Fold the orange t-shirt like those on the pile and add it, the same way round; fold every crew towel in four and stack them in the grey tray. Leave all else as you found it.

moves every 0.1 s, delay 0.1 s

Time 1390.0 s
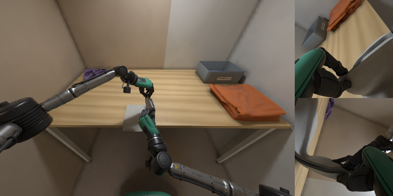C542 R506598327539521590413476543001t517544624i522559628m504562623r487553622l472554609e589597248 L501596361514598517403517482001t515463625i521447626m508447627r487453622l473451609e415555289 E500534

R485501500500498485500 L482502500501501495500
R485502500500498485500 L482504500501501495500
R484502500500498485500 L483504500501501494500
R484503500500498485500 L483506500501501494500
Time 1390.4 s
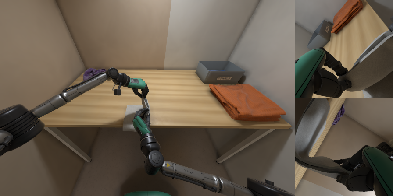C542 R500598328540512591409495541001t517544624i522559628m504561623r487552622l472554609e584598252 L494597361522596519405525483001t515463625i521447627m508447627r487453622l473451609e410559285 E500534

R483503500500498485500m500494497 L483507500501501494500
R483504500499497485500 L484509500501501494500
R484505500499497486500 L485511500501501494500
R484508500499497486500 L486511500502501494500
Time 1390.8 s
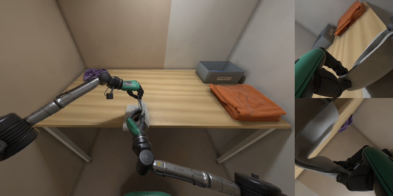C542 R493599328539503592409515538001t518544624i522559628m504561623r487552622l472554609e578599256 L488600361530593520407533485001t515463624i521446627m508446627r487453622l473451609e406563280 E500534

R484509500499497486500 L487511500502501494500e495507492
R485510500499497487500 L487510500501501495500e495506493
R486511500499498488500 L489509500500500496500
R487512500499498489500 L491509499500500496500
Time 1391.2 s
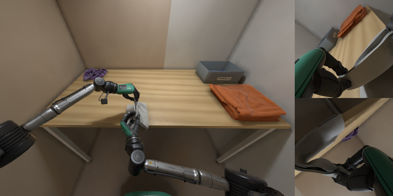C542 R487602328535497594412533534001t518544624i522559628m504561623r487552622l472554609e572599259 L482604362538590521410541487001t515463624i521446627m508446627r487453622l473451609e404566277 E500534

R487511499499498491500 L492507500501501497500
R488511499499499492500 L493507499501501497500
R489510500499499493500 L495506499
R491509500499499494500 L495505500500500498500
